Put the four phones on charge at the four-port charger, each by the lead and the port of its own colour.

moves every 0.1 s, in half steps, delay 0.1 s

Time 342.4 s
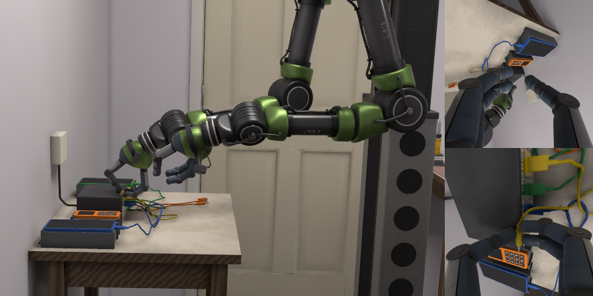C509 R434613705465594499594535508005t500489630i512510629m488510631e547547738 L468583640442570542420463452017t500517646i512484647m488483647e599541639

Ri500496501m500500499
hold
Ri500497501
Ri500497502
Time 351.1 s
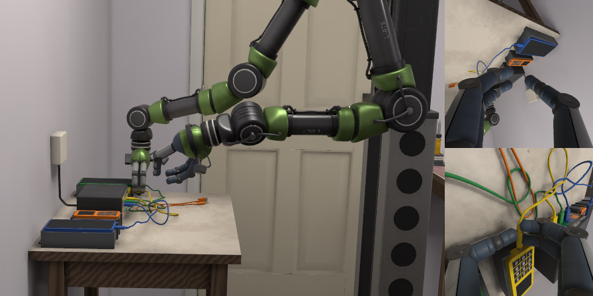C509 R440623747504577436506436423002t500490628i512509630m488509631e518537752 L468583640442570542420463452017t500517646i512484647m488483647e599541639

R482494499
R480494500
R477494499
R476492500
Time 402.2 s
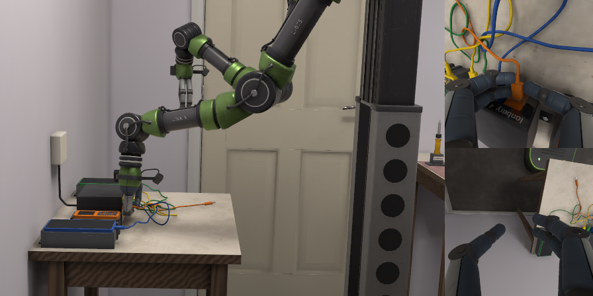C509 R468566828503599483520483404040t500471645i512528647m488528647e539545784 L441623703499589546494545411010t500513628i512488630m488485631e522538673

Lt500505501i500494501m500498500
Lt500506502m500498500
L502498499i500495501m500498499
Lm500499500
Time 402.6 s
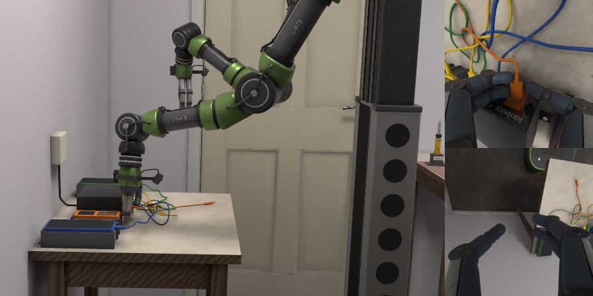C509 R468566828503599483520483404040t500471645i512528647m488528647e539545784 L441624703499589546494545411018t500518629i512483630m488482631e522538673

L508498501506496498500i500499501m500499500
L517498503513494498500
L521498502519490496500i500501500
L521496502519490496500t500500499m500501500
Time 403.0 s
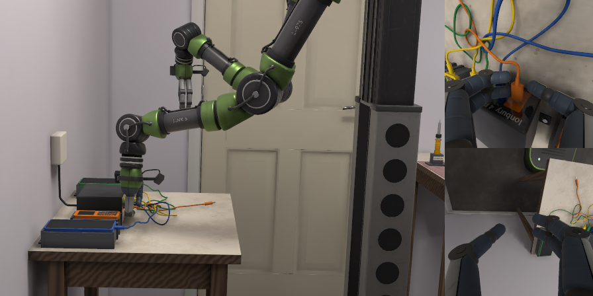C509 R468566828503598483520483404040t500471645i512528647m488528647e539545784 L442623704499587549496549413021t500520630i512481631m488481630e523538673

L516496501
L510496500507498500500
hold
hold
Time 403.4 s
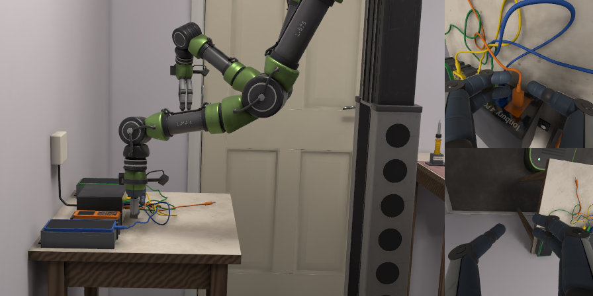C509 R468566828503599483520483404040t500471645i512528647m488528647e539545784 L444623704498583555500555417020t500520629i512482631m488482630e526540671

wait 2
Lt500496500i500504500m500504500
L503500500502502499500i500505500m500505500
Lt500496500i500505500m500505500
Lt500496500i500505500m500505500
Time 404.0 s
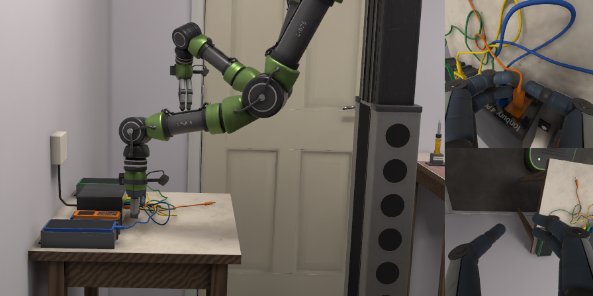C509 R468566828503599483520483404040t500471645i512528647m488528647e539545784 L445623704499583556500556417014t500516629i512486631m488486631e526540671

Lt500496501i500505500m500499500
Lt500496501i500505500m500499500
Lt500501500i500505500
Lt500501500i500505500
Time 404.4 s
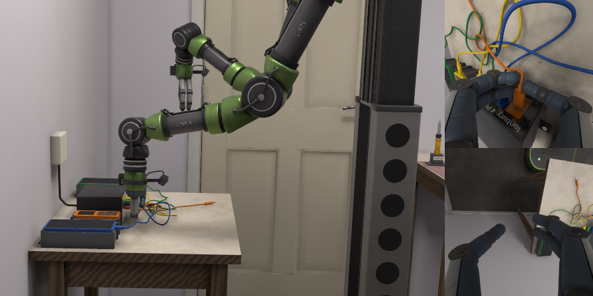C509 R468566828503599483520483404040t500471645i512528647m488528647e539545784 L445623704499583556499556417007t500512630i512491631m488486631e526540671

Li500505500
Li500505500
Lt500499500i500503500
Lt500497499i500501499m500503499
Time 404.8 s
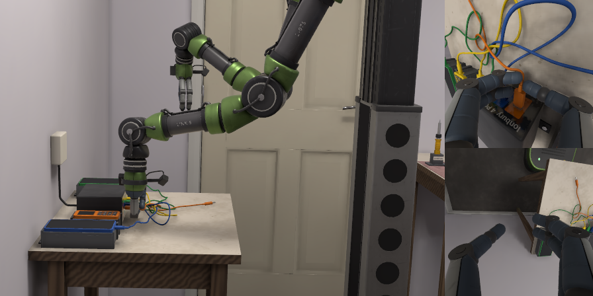C509 R468566828503599483520483404040t500471645i512528647m488528647e539545784 L445623704499583556499556417005t500514630i512496631m488486631e526540671

Lt500496498i500501498
L500498497
L498496497i500501499
L495496496
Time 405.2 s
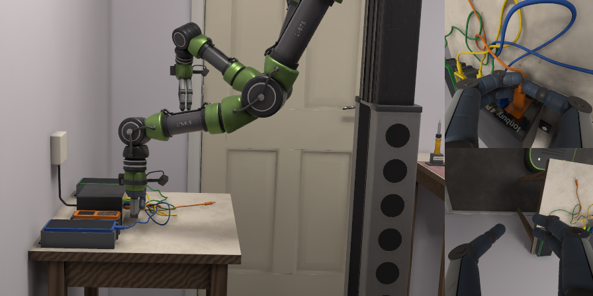C509 R468566828503599483520483404040t500471645i512528647m488528647e539545784 L445623704499583556499556417003t500512629i512497630m488487631e526540671

L493496498
hold
Li500502499m500503499
Lt500497499
hold
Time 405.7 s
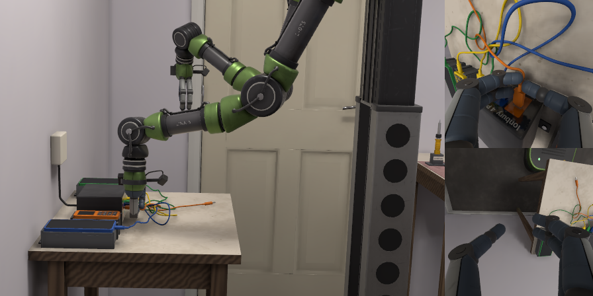C509 R468566828503599483520483404040t500471645i512528647m488528647e539545784 L444623704500583556500556417003t500512629i512497630m488487631e525539671

Lt500496498i500502499
Lm500504499
L494496499t500494497i500504498m500506498
L492496499t500494496m500506497
L490496500i500504497
L487494499t500494496m500506497
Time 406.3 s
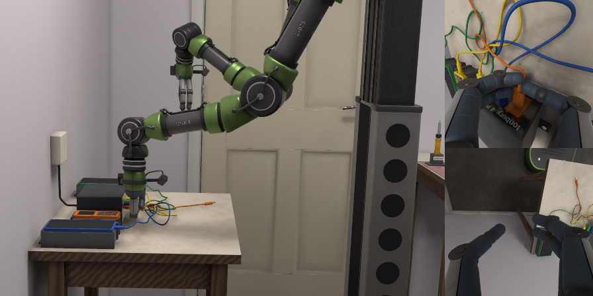C509 R468566828503599483520483404040t500471645i512528647m488528647e539545784 L444623704500583556500556417002t500511629i512497630m488487631e525539671

L484494499i500504498
L482492499
L480492500
L480492500
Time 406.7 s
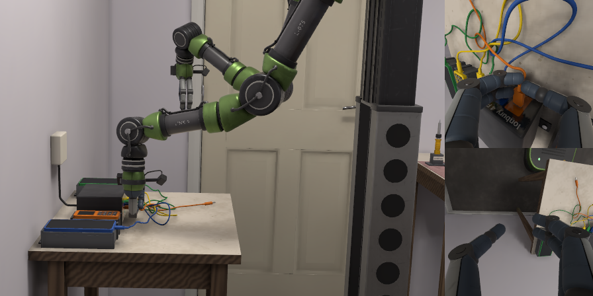C509 R468566828503599483520483404040t500471645i512528647m488528647e539545784 L443623704500583556500556417001t500511629i512498630m488487631e524539671

hold
hold
hold
L494496499t500488493i500508495m500510495
L499500498500500500500t500485490i500510493m500513493
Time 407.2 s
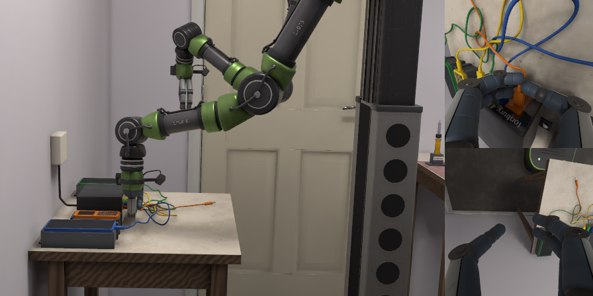C509 R468566828503599483520483404040t500471645i512528647m488528647e539545784 L443623704500583556500556417001t500511629i512498630m488487630e523538671

L502500499t500490493i500504496m500509495
Lt500501498i500493499m500501498
Lt500508501i500485501m500496500
Lt500509502i500484502m500495501
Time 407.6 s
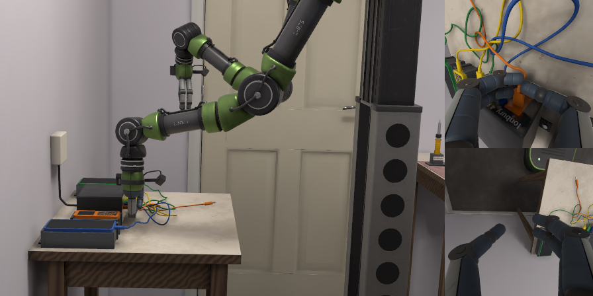C509 R468566828503599483520483404040t500471645i512528647m488528647e539545784 L443623704500583556500556417001t500510628i512497629m488487630e523539671

Lt500508502
Lt500506502i500495501
Lt500502500i500499500m500499500
L503496498t500499500
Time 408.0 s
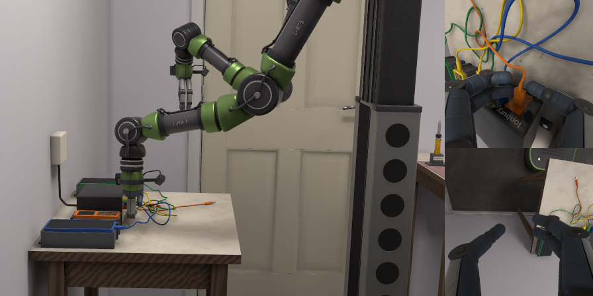C509 R468566828503599483520483404040t500471645i512528647m488528647e539545784 L443623704500583556500556417020t500520630i512482631m488482631e523538671

L507486490
L510476483
L515466479
L519460479
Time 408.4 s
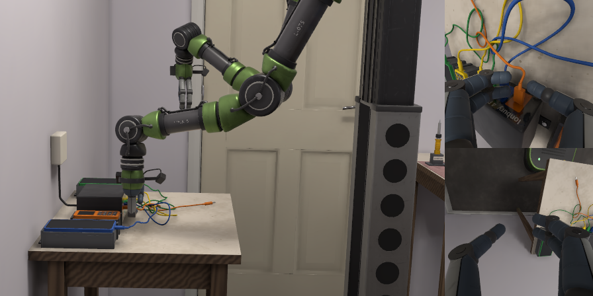C509 R468566828503598483520483404040t500471645i512528647m488528647e539545784 L443621703500583556500556417020t500519630i512482631m488482631e525539670

L526450481
L531440485t500499500
L527436493500506500500t500497498i500502499m500502499
L520438503497516500500t500499500i500501500m500501500
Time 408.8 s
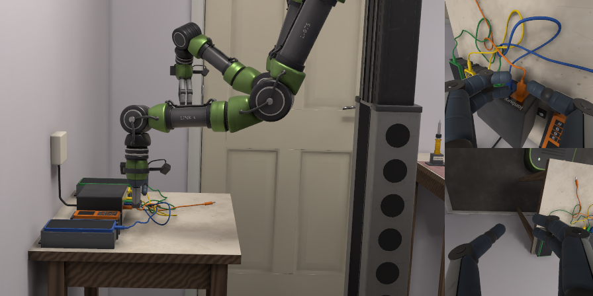C509 R468566828503598483520483404040t500471645i512528647m488528647e539545784 L447613700500583556500556417020t500519630i512482631m488482631e531542669

L522450523491542501500i500501500m500501500
L532464544484566502500
L541482559479582505500
L547496565479588508500
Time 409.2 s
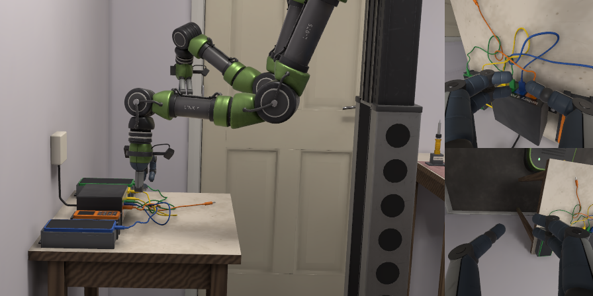C509 R468566828503599483520483404040t500471645i512528647m488528647e539545784 L451605703510585551483552416017t500518630i512483631m488483630e533543670

L550504568479590513500
L552510568483590515500
L552512568485590516500
L554514567487590519500
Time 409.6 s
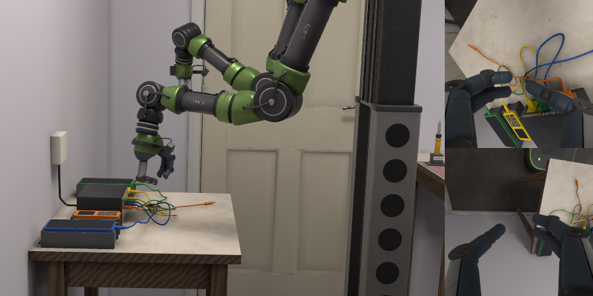C509 R468566828503599483520483404040t500471645i512528647m488528647e539545784 L459605714526592530439540432017t500518630i512483630m488483630e535543675

L553514565488590521500
L554512567492588523500
L554512567497588522500
L556514566499588523500
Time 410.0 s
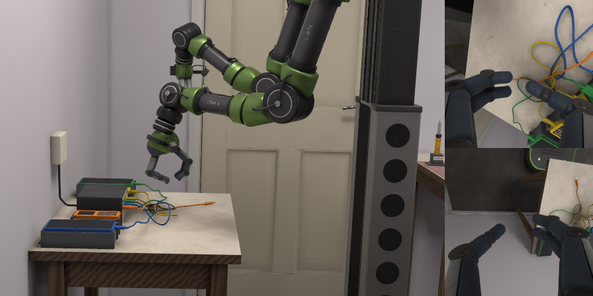C509 R468566828503599483520483404040t500471645i512528647m488528647e539545784 L468607725525596508408527471017t500518630i512483630m488483630e542544678

L554514564502590523500
L554514564505590524500
L556512563507590522500
L556512563511588522500
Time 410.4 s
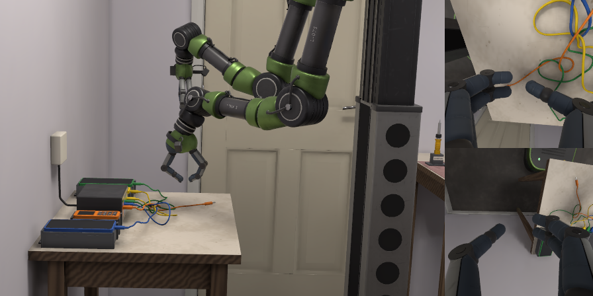C509 R468566828503598483520483404040t500471645i512528647m488528647e539545784 L477610737513599497404514523017t500518630i512483630m488483630e550546676

L555512562513582521500
L539510543509556513500
L521504522508530507500
hold
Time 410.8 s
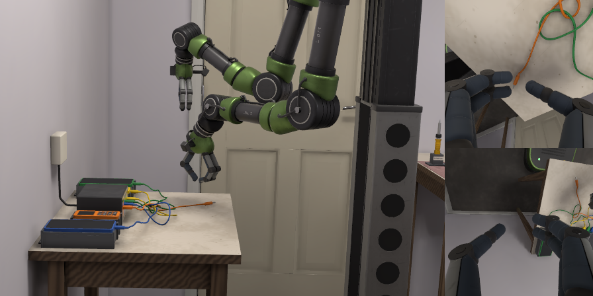C509 R468566828503599483520483404040t500471645i512528647m488528647e539545784 L485612747500600499424501565017t500518630i512483630m488483630e556547672

hold
hold
hold
L507510502500498500500
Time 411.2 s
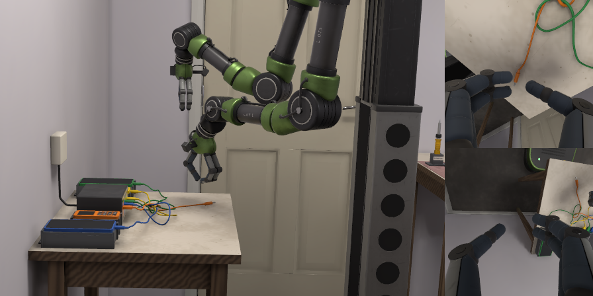C509 R468566828503598483520483404040t500471645i512528647m488528647e539545784 L486613748500600501427499568017t500518630i512483630m488483630e556547671

L510522507
L518542514
L521556519501498502500
L522560516
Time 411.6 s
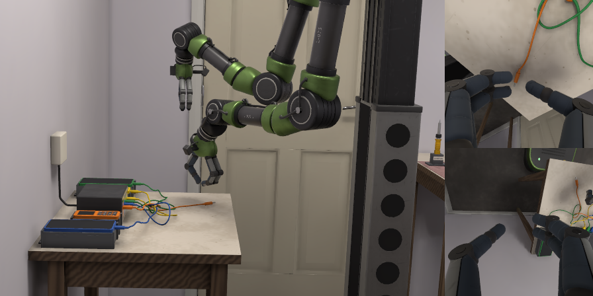C509 R468566828503599483520483404040t500471645i512528647m488528647e539545784 L487616749500600501426499568017t500518630i512483630m488483630e556547672

L517554513
L511544505
L507538502
L503532500
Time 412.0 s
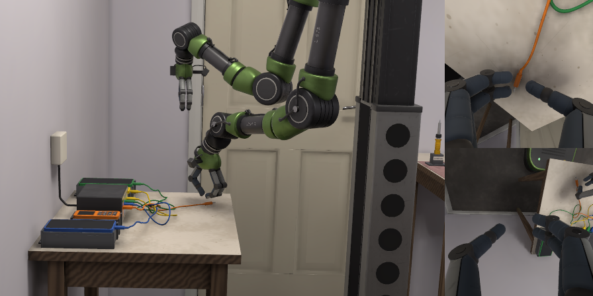C509 R468566828503599483520483404040t500471645i512528647m488528647e539545784 L490626752499600501426499567017t500518630i512483630m488483630e555547674

L502526499
L502518499
L502512499
L503508498
